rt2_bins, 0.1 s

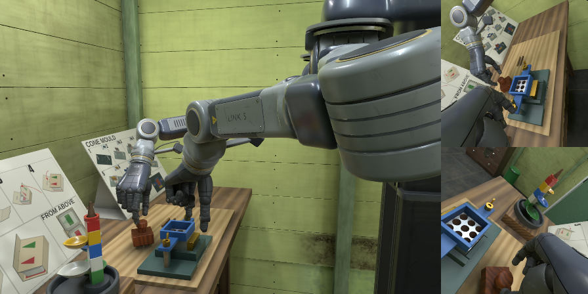R 552 22 99, 0 0 -100, -6 100 0, 24, tips 15 19 124, 15 74 125, 6 44 74, -10 40 66, -21 39 60. L 348 184 175, 0 0 -100, -64 77 0, 39, tips 15 -9 124, 15 -84 125, 6 -43 74, -10 -40 66, -21 -39 59. Base. Camera 166 764 427, 21 -96 -18, -98 -22 -1

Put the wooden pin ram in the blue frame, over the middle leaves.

0 128 128 124 128 128 128 206 128 129 128 128 126 128 128 128 128 128 128 128 128 128 128 128 128 128 128 128 128 150 128 128 128 128 128 128 128 128 128 128 128 128 128 128 128 128 128 128
